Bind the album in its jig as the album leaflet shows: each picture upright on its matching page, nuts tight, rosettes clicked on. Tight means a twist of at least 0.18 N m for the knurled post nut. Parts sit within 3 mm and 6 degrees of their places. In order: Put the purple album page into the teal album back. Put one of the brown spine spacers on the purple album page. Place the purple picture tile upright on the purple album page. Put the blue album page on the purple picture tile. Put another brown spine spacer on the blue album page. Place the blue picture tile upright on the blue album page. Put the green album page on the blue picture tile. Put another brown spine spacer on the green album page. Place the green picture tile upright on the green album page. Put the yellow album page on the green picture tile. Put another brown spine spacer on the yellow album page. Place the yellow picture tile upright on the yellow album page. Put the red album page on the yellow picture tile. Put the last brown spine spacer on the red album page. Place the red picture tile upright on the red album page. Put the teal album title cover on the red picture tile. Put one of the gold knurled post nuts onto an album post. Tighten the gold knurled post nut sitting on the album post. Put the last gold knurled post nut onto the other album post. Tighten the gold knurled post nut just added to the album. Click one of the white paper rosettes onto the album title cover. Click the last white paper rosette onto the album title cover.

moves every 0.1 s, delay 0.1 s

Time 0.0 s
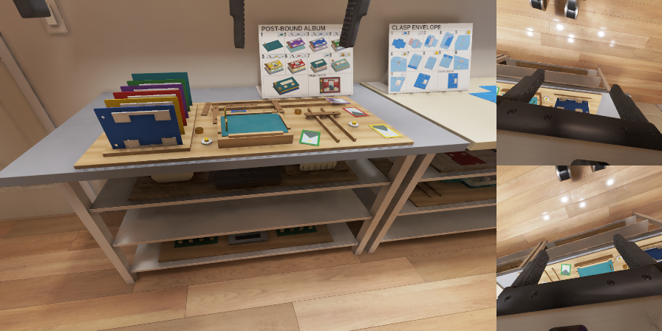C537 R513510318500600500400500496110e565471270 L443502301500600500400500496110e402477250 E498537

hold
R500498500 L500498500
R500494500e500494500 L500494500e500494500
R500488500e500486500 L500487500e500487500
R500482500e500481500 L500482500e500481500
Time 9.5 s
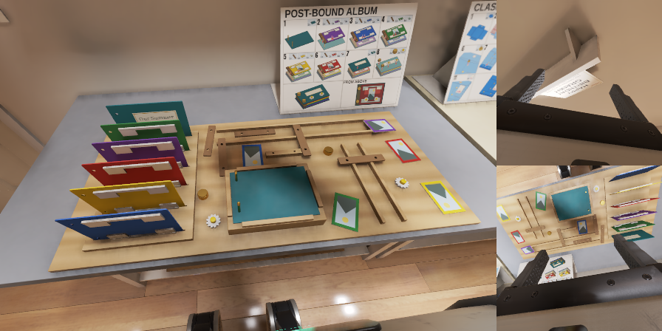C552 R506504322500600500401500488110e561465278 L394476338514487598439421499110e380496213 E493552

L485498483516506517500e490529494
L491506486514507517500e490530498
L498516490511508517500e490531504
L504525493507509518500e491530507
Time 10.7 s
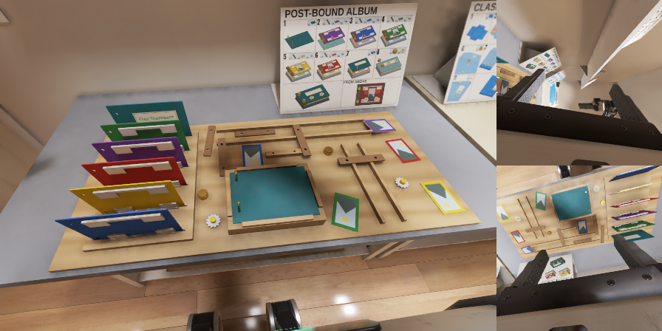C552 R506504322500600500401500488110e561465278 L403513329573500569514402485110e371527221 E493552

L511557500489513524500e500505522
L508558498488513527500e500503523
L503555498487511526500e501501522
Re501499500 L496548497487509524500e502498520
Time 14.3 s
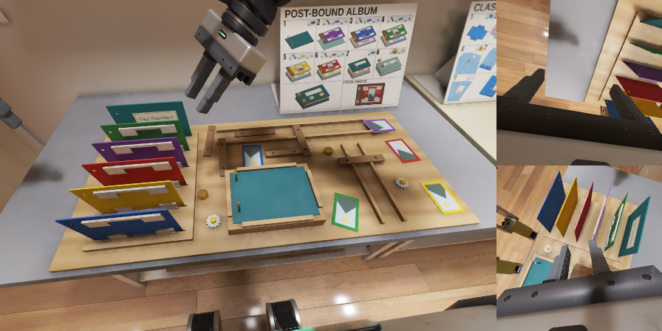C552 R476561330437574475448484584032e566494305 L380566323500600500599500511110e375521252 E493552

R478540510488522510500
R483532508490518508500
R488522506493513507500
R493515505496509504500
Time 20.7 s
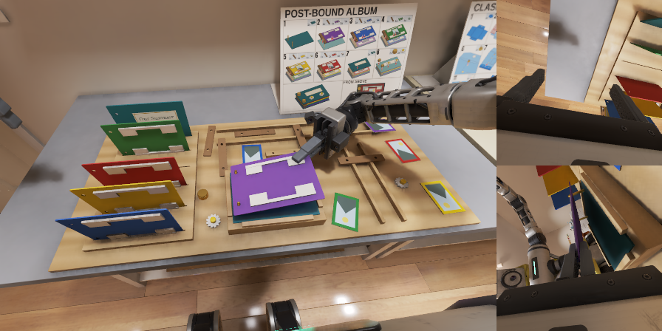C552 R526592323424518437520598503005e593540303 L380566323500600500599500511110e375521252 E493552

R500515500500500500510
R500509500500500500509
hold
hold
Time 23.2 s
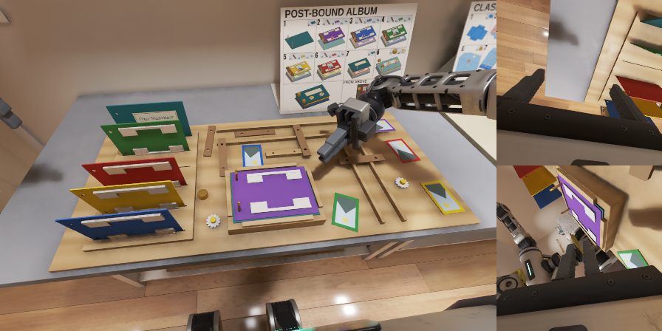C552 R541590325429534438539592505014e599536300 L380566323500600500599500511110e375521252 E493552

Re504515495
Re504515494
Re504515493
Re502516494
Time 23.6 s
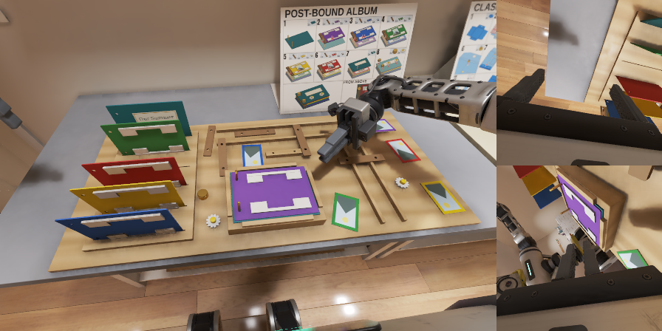C552 R541590325429534438540592505014e601542297 L380566323500600500599500511110e375520252 E493552

Re501516494
Re500516495
Re500516494
Re499516494
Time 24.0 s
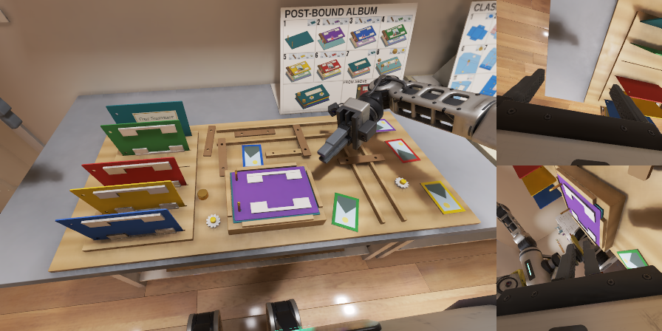C552 R541590325429534438540592505014e602549294 L380566323500600500599500511110e375521252 E493552

Re498516495
Re497516495
R500500500e496516495
Re495516495
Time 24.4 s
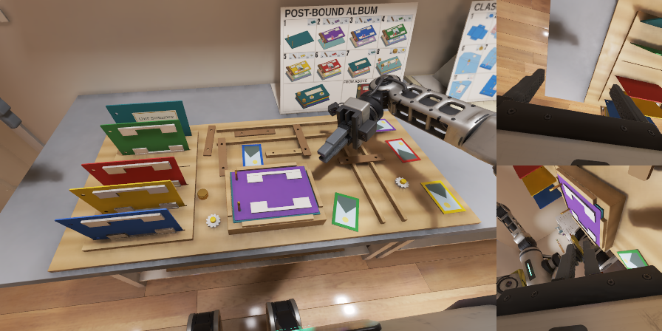C552 R541590325429534438539592505014e601556292 L380566323500600500599500511110e375521252 E493552

R500500500500500499500
hold
hold
hold
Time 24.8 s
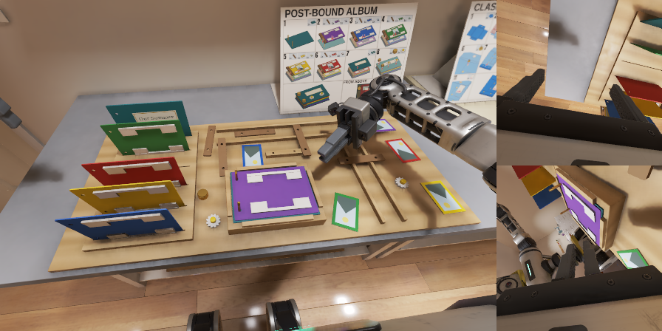C552 R541590325429534438540591505014e600560291 L380566323500600500599500511110e375521252 E493552

R492502502503501497530
R482503505506503492500e499500500
R471504508510505486500
R463506510513507482500
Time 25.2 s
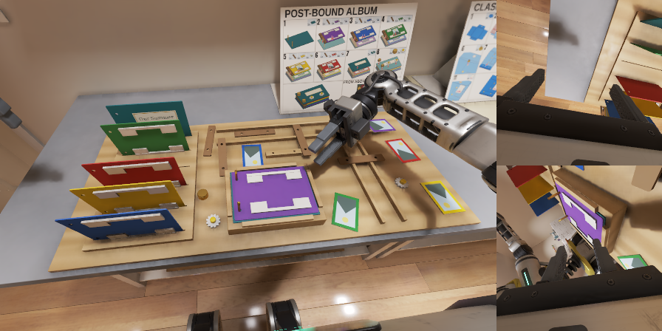C552 R536591327431544443548587509044e600560291 L380566323500600500599500511110e375521252 E493552

R454506513516509477500
R447507516519511473500
R443506518521512471500
R443506518521512471500
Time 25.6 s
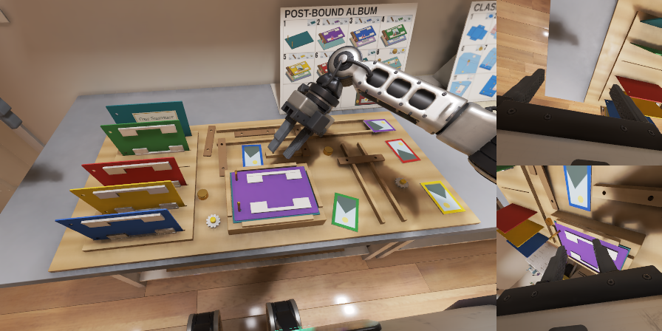C552 R515594333447578467578560519044e595556297 L380566323500600500599500511110e375521252 E493552

R445505517520511472500
R449503516519510474500
R458501514517509477500
R467502511514508481500
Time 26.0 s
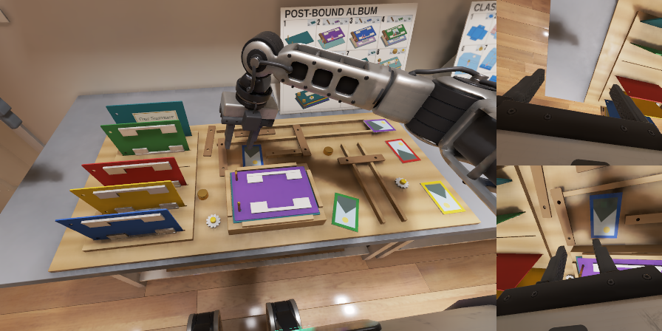C552 R492596340481598498597519517044e572548310 L380566323500600500599500511110e375521252 E493552

R478507508509505487500
R488511505505503493500
R496508502
hold
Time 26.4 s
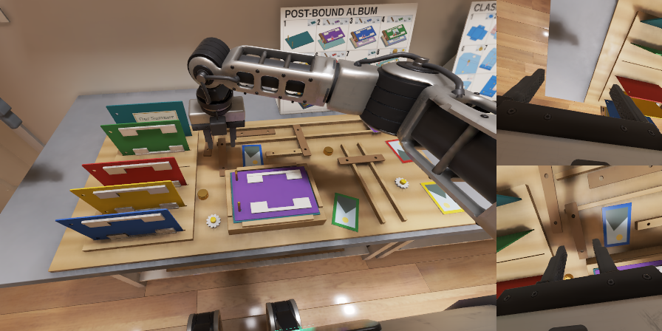C552 R484599343498599511599501512044e553544313 L380566323500600500599500511110e375521252 E493552

R500500500500500500500
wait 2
R499511501
R499522503500500499500
R499526504
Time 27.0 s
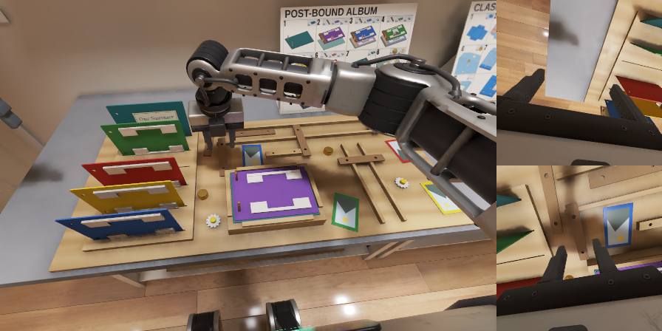C552 R483601343498599511599501511044e552545313 L380566323500600500599500511110e375521252 E493552

R499522503
R499517501
R500511501500500500500
R500506501
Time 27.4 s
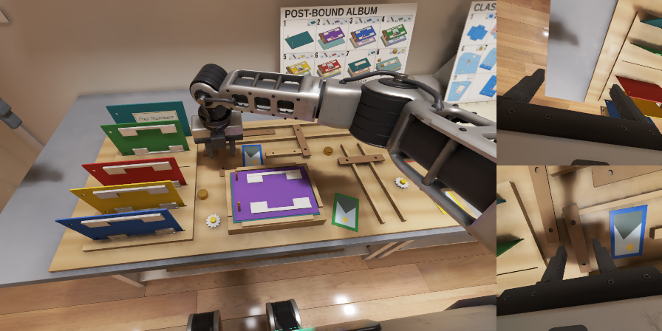C552 R483611345499599511599500512044e550549312 L380566323500600500599500511110e375521252 E493552

hold
hold
R500499500500500500460
R500499500500500500460
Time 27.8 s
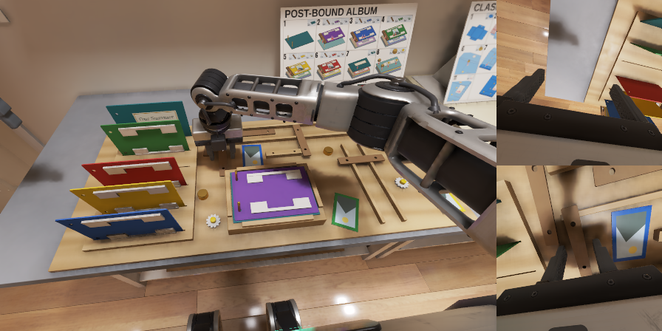C552 R483612345499599511599500512044e550550311 L380566323500600500599500511110e375521252 E493552

R500500500500500500460
R500500500500500500479
hold
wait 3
R500488499
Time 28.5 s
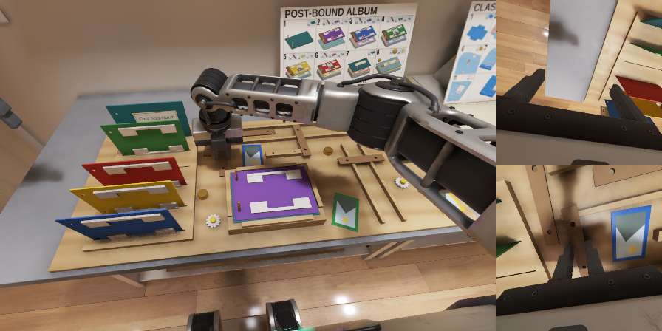C552 R483612345499599511599499511021e550550311 L380566323500600500599500511110e375521252 E493552

R501475498
R504465493499500500500
R507459486498500500500
R510454476497500500500
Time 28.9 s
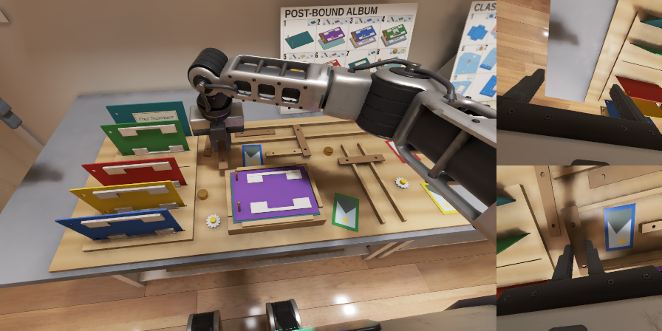C552 R484601343499599510599500512021e552546312 L380566323500600500599500511110e375521252 E493552

R515455469497500499500
R521470459496500499500
R525488451495501499500
R525506450495501499500
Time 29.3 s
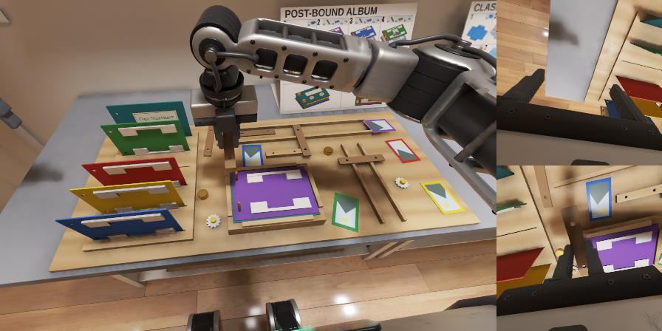C552 R490585330499600507599500512021e561539314 L380566323500600500599500511110e375521252 E493552

R522517456495500499500
R515522470496500499500
R508521485
R503513494
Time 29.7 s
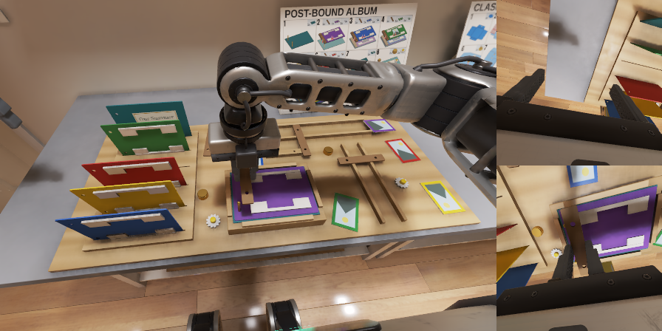C552 R499592312500600501599500511021e570544311 L380566323500600500599500511110e375521252 E493552

hold
R500501500
hold
hold
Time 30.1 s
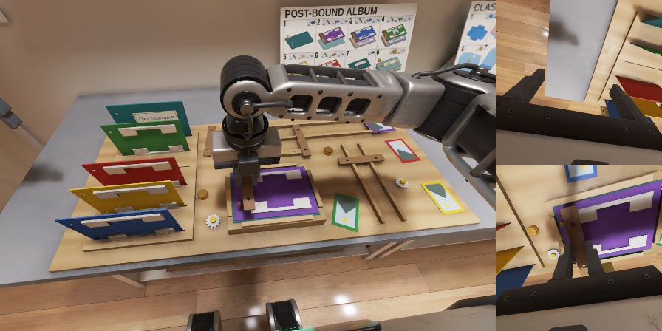C552 R500594311500600501599500511021e571546311 L380566323500600500599500511110e375521252 E493552

hold
R492500499498500500500
R484501498496500500500
R486503498497500500500
R493505499
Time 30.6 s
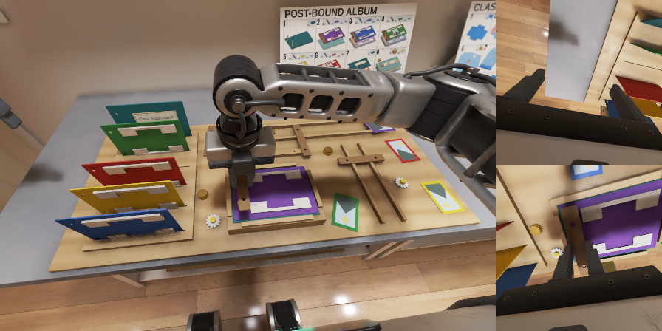C552 R496594311501600498599500511021e568547311 L380566323500600500599500511110e375521252 E493552

R498507500
R500508500
R500506500499500500500
hold
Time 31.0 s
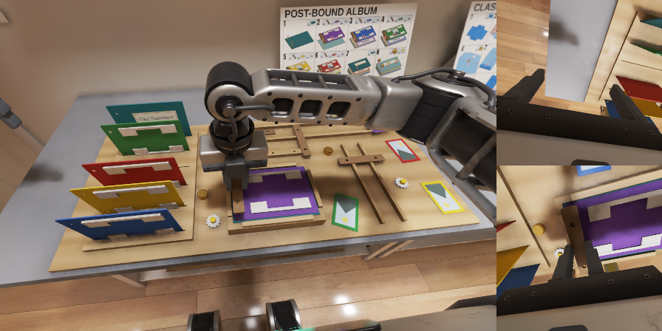C552 R495597311500600497599500511021e566548311 L380566323500600500599500511110e375521252 E493552

hold
hold
R500507500
R500513500
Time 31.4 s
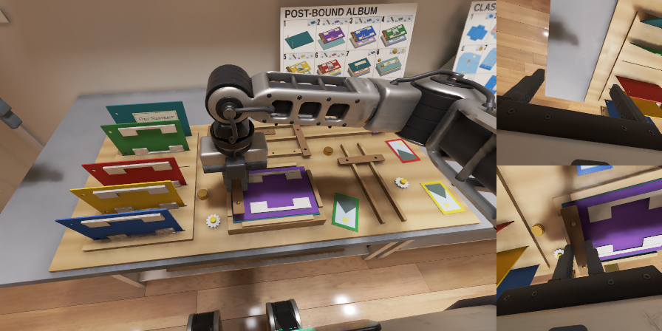C552 R495597311500600496599500511021e566548311 L380566323500600500599500511110e375521252 E493552

R500515500
R500513500501500500510
R500508500500500500506
R500500500500500500500
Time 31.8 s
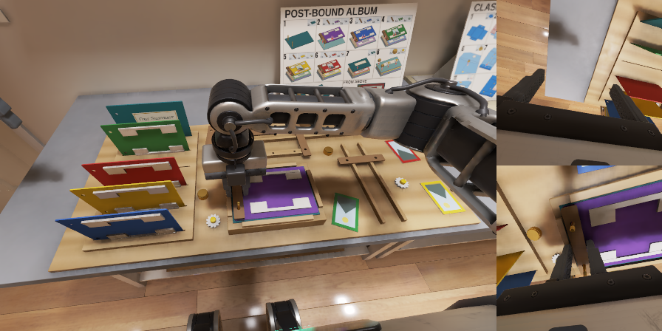C552 R495603311500600496599500511031e566551310 L380566323500600500599500511110e375521252 E493552

R500487500
R500477500
R500475500
R500478500
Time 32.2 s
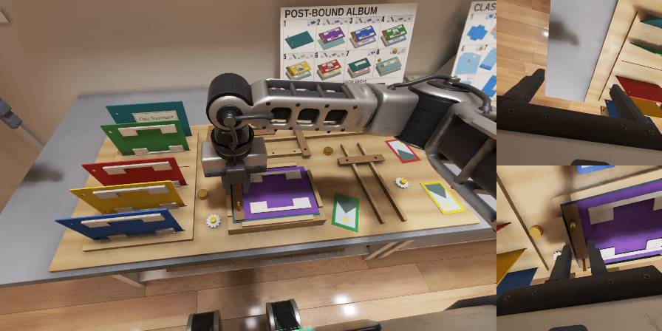C552 R495599310500600496599500511027e566549311 L380566323500600500599500511110e375521252 E493552

R500487500
hold
R500500500
hold
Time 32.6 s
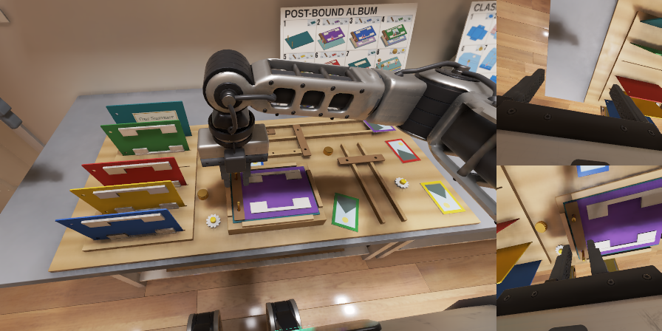C552 R495593310500600496599500511027e566546312 L380566323500600500599500511110e375521252 E493552

hold
R500500497 L500500497 B502500500
R501500494 L501500494 B505500500
R501501492 L501500492 B509500500
R501501490 L501500490 B511500500
R501500489 L501500489 B512500500
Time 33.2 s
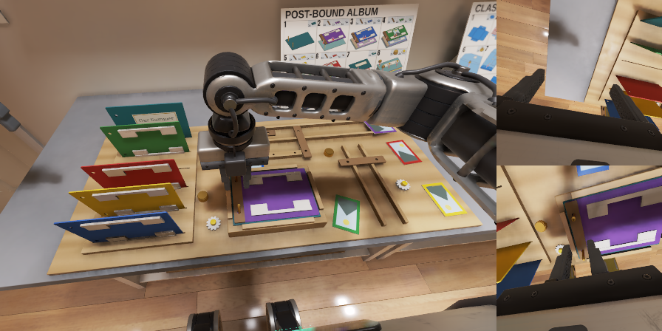C552 R495593308500600496599500511027e566547312 L380566321500600500599500511110e374521250 E493552

R502500489 L501500489 B511500500
R502500491 L501500491 B510500500
R501500494 L501500494 B507500500
hold
